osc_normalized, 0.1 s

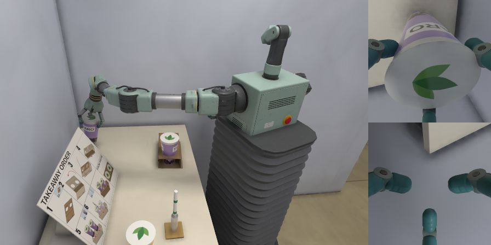R 416 42 945, 53 36 -76, 66 39 64, 45, tips 0 -30 132, 26 15 133, -27 15 133. L 540 670 959, 23 20 -95, -14 97 17, 81, tips 0 51 146, 41 -23 147, -40 -24 147. Base. Camera -680 797 1677, 74 -42 -52, -46 -89 5

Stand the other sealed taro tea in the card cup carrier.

[0.000, 0.000, 0.000, 0.000, 0.000, 0.000, 0.37, 0.000, 0.000, 0.000, 0.000, 0.000, 0.000, 0.000, 0.000, 0.000, -0.052, -0.044, 0.028, 0.000, 0.000, 0.000, 0.08, 0.000, 0.000, 0.000, 0.000, 0.000, 0.000, 0.000, 0.000, 0.000, 0.000, 0.000, 0.000]
